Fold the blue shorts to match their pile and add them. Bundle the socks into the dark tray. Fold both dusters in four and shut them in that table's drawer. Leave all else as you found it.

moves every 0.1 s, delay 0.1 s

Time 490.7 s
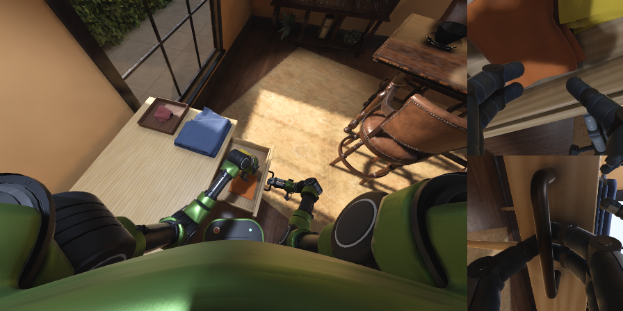C561 R553723326409525533476403509000t500496642i512501643m488501643e554653247 L521703330507599486578503562042t500530645i512471647m488471647e452652258 E500562

L475477505506503503500t500503500i500496499m500497499
L473477507505503503500t500508500i500492500m500492500
L472479507505503503500t500504500i500497500m500496500
L471480508505503503500t500510500i500491500m500490500
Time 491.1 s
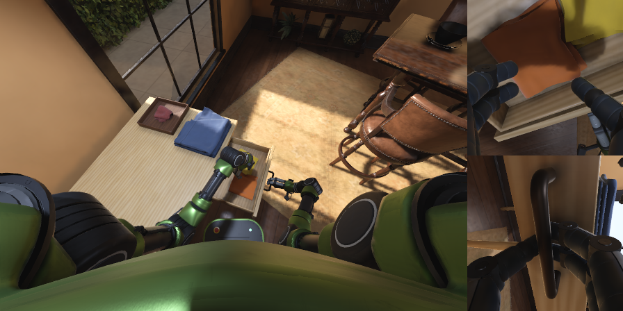C561 R553723326409525533476403509000t500496642i512501643m488501643e554653247 L513695332504600493580501560054t500536645i512465647m488465646e449652255 E500562

L471482509506503503500t500503500i500497500m500496500
L474485508505503502500t500508500i500492500m500492500
L479490506504502502500i500494500
L487494503
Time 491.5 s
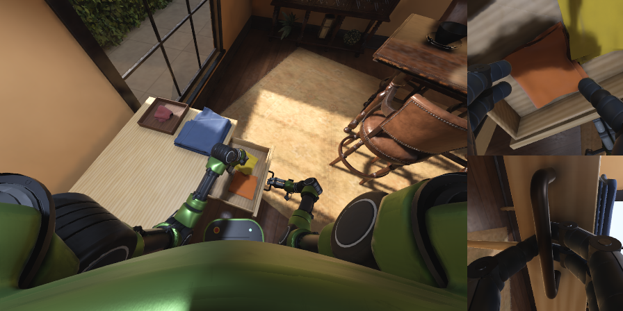C561 R553723326409525533476403509000t500496642i512501643m488501643e554653247 L503689335501600499582500557068t500543645i512458647m488458647e447653253 E500562

L493497501
hold
hold
hold
L495492498501501500500t500501500i500499500m500498500
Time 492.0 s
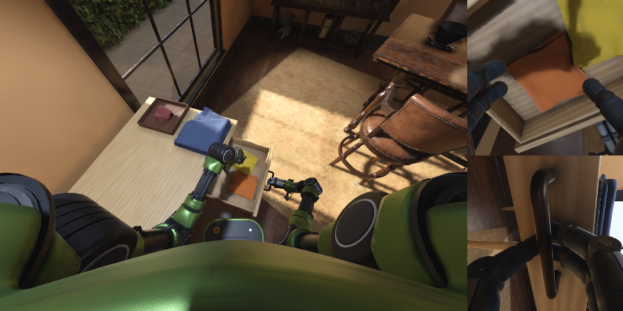C561 R553723326409525533476403509000t500496642i512501643m488501643e554653247 L501688336500600500583500556074t500546645i512455647m488455646e447653252 E500562

L489484497502503500500t500503500i500497500m500497500
L479474494503505500500m500497500
L472468492504506500500t500504500i500496500m500496500
L466466491504507500500i500497500
